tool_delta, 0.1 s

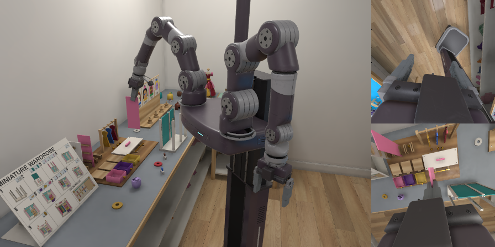R -304 501 1605, -27 96 9, 28 -1 96, 3. L 274 578 790, 0 100 0, -69 0 72, 94. Base. Camera 867, 0 38 93, 100 1 0

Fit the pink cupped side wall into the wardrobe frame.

R469521463500499501497 L500500500500500500500 B500500500
